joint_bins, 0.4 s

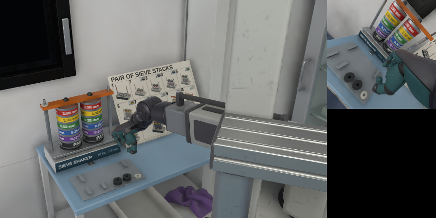R joints -64 82 65 0 -45 0, 322 595 104, 0 1 -100, 44 90 1, 16, tips 17 23 104, 17 72 105, 6 36 86, -8 31 78, -18 32 70. Torso joints 679. Base. Camera -677 154 814, 86 26 -45, 30 -96 2

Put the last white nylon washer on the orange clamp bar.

134 102 109 132 152 122 45 128 128 128 128 128 128 128 128 128 128 128 128 128 128 128 128 128 128 128
